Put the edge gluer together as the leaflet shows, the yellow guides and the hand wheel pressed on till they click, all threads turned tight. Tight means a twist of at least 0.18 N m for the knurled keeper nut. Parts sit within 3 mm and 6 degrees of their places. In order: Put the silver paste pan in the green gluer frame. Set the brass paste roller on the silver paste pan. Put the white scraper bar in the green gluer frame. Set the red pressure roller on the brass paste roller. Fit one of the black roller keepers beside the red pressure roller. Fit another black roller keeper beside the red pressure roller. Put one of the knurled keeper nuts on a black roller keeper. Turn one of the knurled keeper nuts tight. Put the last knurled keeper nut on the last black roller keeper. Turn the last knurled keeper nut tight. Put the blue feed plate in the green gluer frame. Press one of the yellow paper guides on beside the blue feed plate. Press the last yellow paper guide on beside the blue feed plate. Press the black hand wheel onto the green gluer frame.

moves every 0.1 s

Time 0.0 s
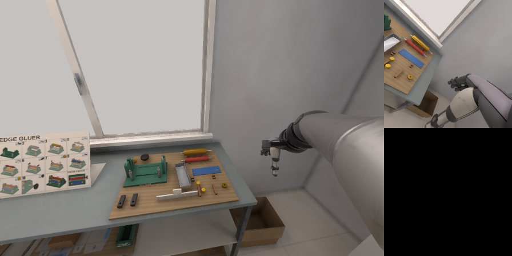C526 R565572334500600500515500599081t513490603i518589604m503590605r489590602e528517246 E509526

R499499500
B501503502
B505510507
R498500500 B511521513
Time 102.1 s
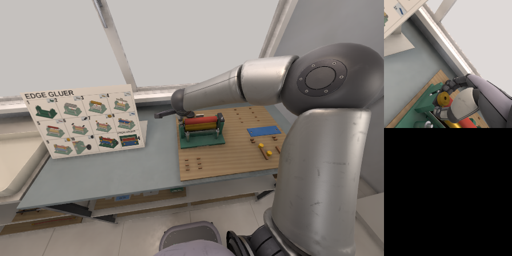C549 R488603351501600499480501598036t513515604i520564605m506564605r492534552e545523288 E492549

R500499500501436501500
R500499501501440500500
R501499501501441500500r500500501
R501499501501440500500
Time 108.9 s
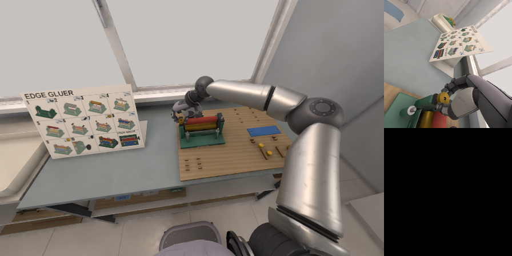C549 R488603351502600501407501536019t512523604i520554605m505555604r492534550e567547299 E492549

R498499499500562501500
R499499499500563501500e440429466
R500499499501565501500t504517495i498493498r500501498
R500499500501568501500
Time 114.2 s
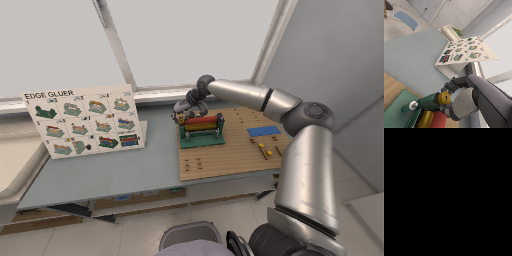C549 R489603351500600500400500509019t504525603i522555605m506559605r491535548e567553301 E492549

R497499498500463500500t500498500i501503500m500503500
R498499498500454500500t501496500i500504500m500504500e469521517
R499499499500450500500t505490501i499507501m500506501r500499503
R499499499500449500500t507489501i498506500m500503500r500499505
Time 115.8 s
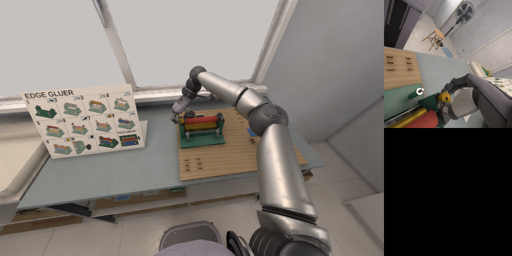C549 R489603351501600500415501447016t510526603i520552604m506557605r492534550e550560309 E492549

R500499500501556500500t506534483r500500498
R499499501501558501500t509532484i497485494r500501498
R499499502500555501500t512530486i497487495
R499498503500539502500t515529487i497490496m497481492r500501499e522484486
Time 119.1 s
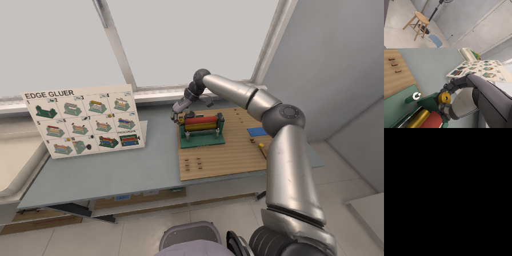C549 R489603351501600500403501474016t508526604i522552605m506558606r492534549e560558306 E492549

R501499503501547502500t509523491i496488495m499484494
R501499504501531502500t510521492i497489496m498484494
Rt512521492m497482493r500501499
Rt514521492i497491497m498479491
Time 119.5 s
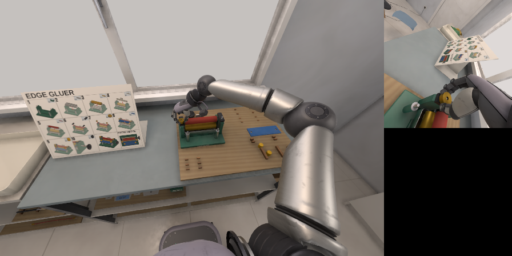C549 R489603351500600500401500514015t506527603i522550605m505559606r492535547e567553302 E492549

Rt514521492i496490496m500480491
hold
Rt511516495i497492497m498485494
R501499504500501500500t503505499i499497499m499496499
R500498504500500500500t500499500i500501500m500501500
R498493503500497500500t500498500i500502500m500502500
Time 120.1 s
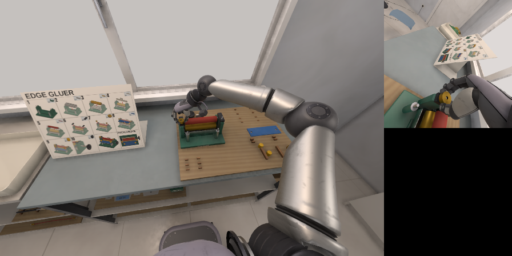C549 R489603351500600500401500515017t506526603i523552605m506561606r492536547e567553301 E492549

R496487501501495500500t500496500i499503500m500503500
R499478500501495500500t500495500i499504500m500504500
R509472497t503493500i499506499m500504499r500499503
R531476494t504490501i498511499m500506499r500498505
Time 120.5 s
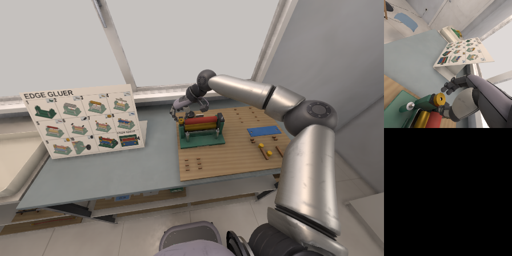C549 R489598351500600500400500510028t507521603i523557605m506565606r492536547e567551300 E492549

R553484491500500500500t505492501i498509500m500502499r500498505e540503478
R572496489m499500500r500499505e551510471
R581504488i499501501r500500504e554516466
R585510487500501500500t501499500i499500500e552520463
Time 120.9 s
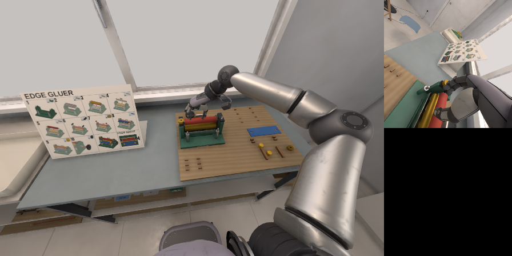C549 R509595348500600500401500510040t511513604i521566605m505567606r492534554e581553292 E492549

R585514487e548523460
R585516487t501500500e542524460
R585517487e535524462
R584518487
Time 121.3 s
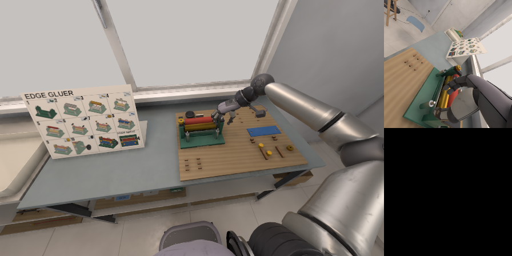C549 R536600344499600501401499511040t512513604i520566605m505566606r492534555e595561280 E492549

R584519487499501499500
R584520487
R584521488
R584521488
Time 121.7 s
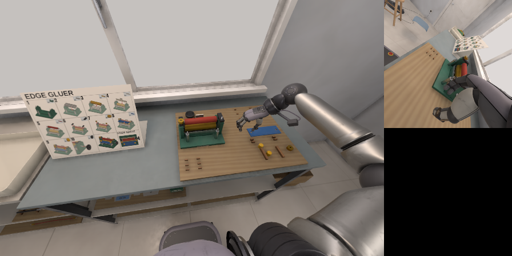C549 R564606340500600500401500512040t512513604i520566605m505566606r492534555e602567269 E492549

R584522488
R584522488500501499500
R584522488
R583522487
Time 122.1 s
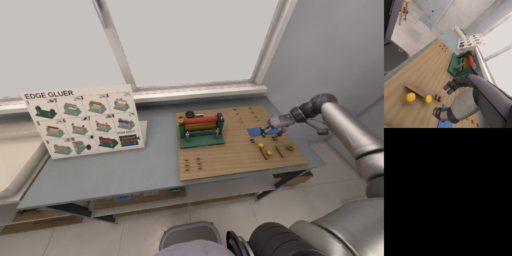C549 R591613337500600500401500512040t512513604i520566605m505566606r492534555e604571264 E492549

R580522488
R569519490
R553514493
R532508496
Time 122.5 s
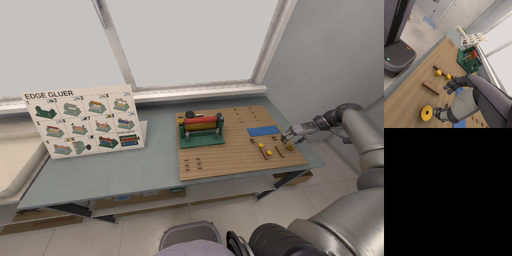C549 R614620333499600500401499513040t512513604i520566605m505566606r492534555e602571269 E492549

hold
hold
hold
hold
hold
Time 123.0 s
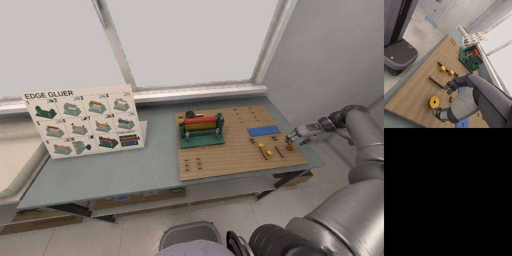C549 R618621333500600500401500513040t512513604i520566605m505566606r492534555e601571272 E492549

hold
hold
R499499500
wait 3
R498510500500501500500
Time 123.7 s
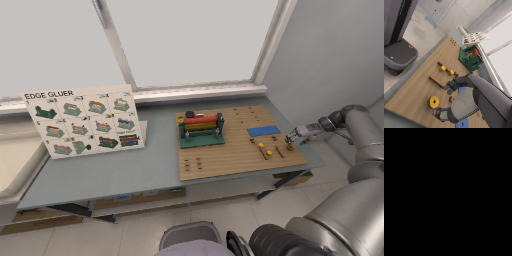C549 R618621333500600500401500513040t512513604i520566605m505566606r492534555e601571272 E492549

R498520501
R498528501500501501500
R499527500
R499519500
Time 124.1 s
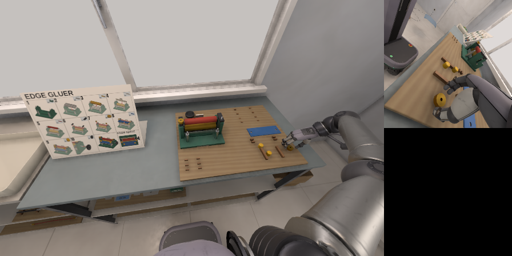C549 R618629333499600500401499514040t512513604i520566605m505566606r492534555e600573274 E492549

hold
hold
Rt500504500i500496500m500495499
Rt500512500i500488500m500487499
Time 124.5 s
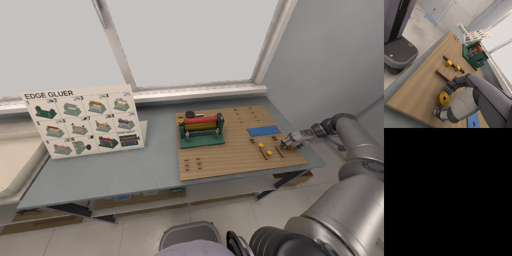C549 R618631333499600500401499514036t512515604i520564605m505564605r492534555e599574275 E492549

Ri500488500m500488500
Rt500502500i500499500m500499500
Rt501506498i499499499m500499499r500500499
Rt501513496i499496498m500496497r500500497
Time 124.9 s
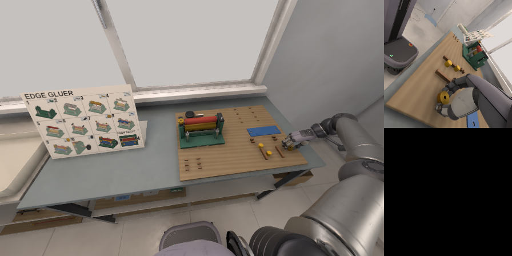C549 R618631333499600500401499514022t513523604i520558605m505557605r492534555e599574275 E492549

Rt502519495i499490498m500491497
Rt501516496i499490498
Rt501509498i499493499m500495499r500500498
Rr500500498
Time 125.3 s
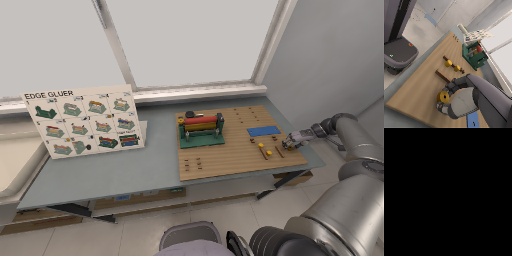C549 R618631333499600500401499514019t513524604i520557605m505555605r492534552e599574275 E492549

Rr500500498
Rt500510497r500500498
hold
R498493499r500501498
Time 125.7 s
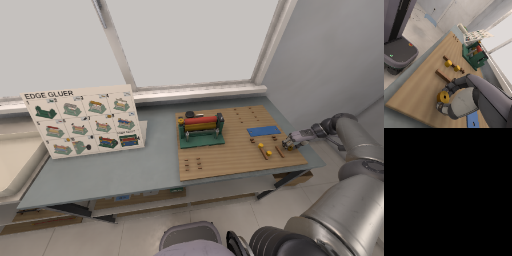C549 R618631333499600500401499514019t513524604i520557605m505555605r492534549e599574275 E492549

R497481499
R488470502500496499500
R472463508500491500500
R451462514500484500500r500501499e500490499
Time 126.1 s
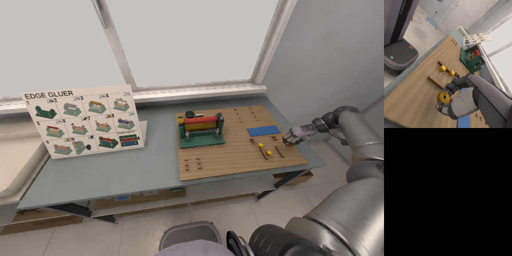C549 R613622335500600500400500508019t512524604i520557605m505555605r492535548e600571273 E492549

R435462519500478500500
R424463521500474500500
R420464523500472500500
R417466523500472500500t501511497
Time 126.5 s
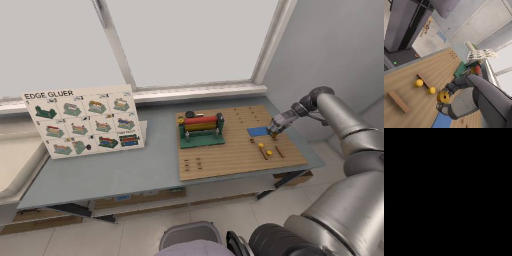C549 R590611342500600500402500480019t512524604i520557605m505555605r492536547e598567277 E492549

R416468524500472500500t501513496i499492498m500494498
R415470524500471500500t501510497i500494498m500496498
R415472524500471500500
R415475524500471500500t501511497i499493498m500495499
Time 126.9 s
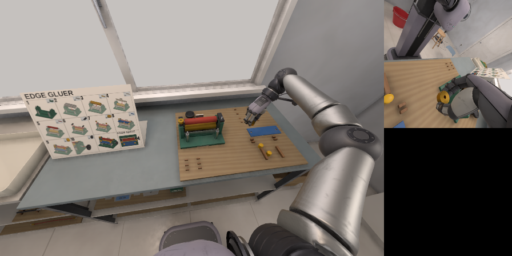C549 R564602350500600500413500451019t512524604i520556605m505555604r492536547e587560289 E492549

R415477524500471501500t501510497i499494498m500496499
R421483522501473501500t501511497m500495499
R434492518501478500500t501510497m500496498
R453498512501484500500t501511497m500495498
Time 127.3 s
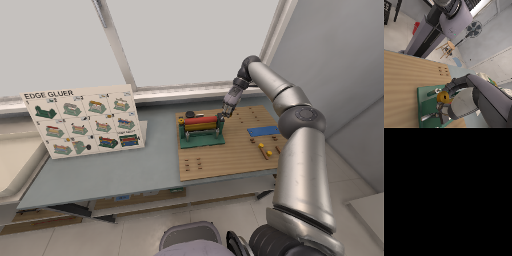C549 R540597357500600500431500428019t512524604i520556605m505555605r492536547e567557302 E492549

R474501506i499494499m500496499
Rt501510497m500496499
hold
hold
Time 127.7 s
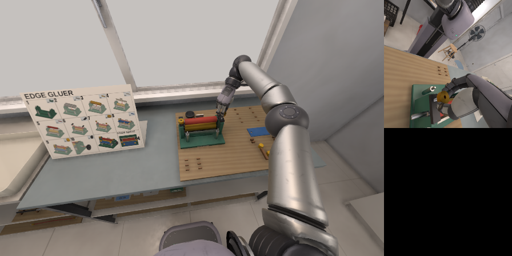C549 R536597358500600500435500424019t513524604i520557605m505555605r492536547e559558306 E492549

hold
hold
hold
R500498498
hold
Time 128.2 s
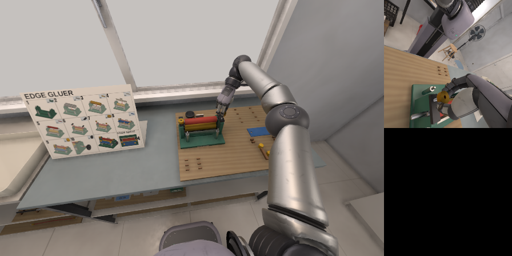C549 R536597358500600500435500424019t513524604i520557605m505555605r492536547e559558305 E492549

hold
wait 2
R499503499499500500500
R499506499
R499509499
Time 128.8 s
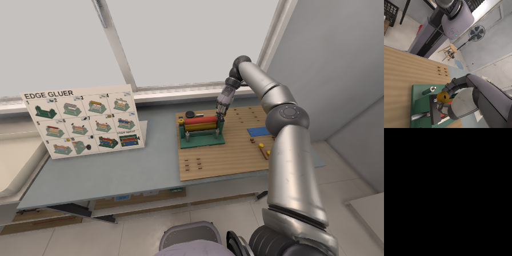C549 R536598358500600500435500424019t513524604i520557605m505555605r492536547e559559306 E492549

R499508499
R499506499
hold
hold
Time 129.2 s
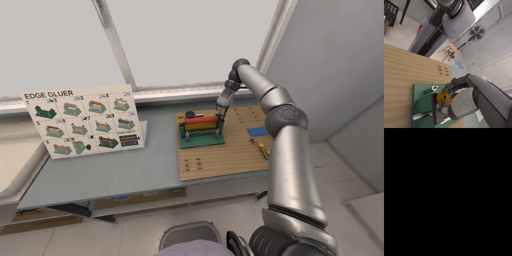C549 R536600358500600499435499424019t513524604i520557605m505555605r492536547e560560306 E492549

hold
hold
R499501499
R499504499500503500500
R500504499500518500500e523503492
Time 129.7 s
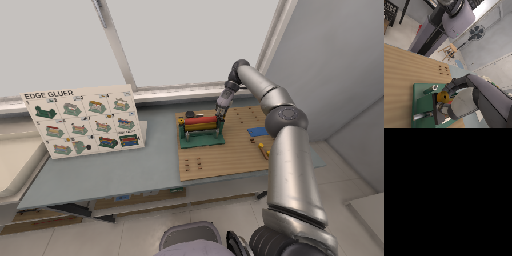C549 R536601358500600499433499425019t513524604i520557605m505555605r492536547e560560306 E492549

R501502499500537500500
R501499499501557500500
R501499498501569500500t502511497i499493498m500494498
R501499498500576501500t502513496i499492497m500493497
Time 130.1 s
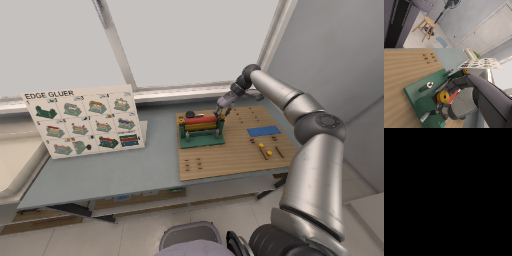C549 R536602358501600500403501475019t512524604i520557605m505556605r492536547e576559298 E492549

R501499498500578501500t502515496i499491497m499492497e557493448
R500499497500577502500
R499499497501574501500t502514496
R498499497502569502500i498490498e515472467
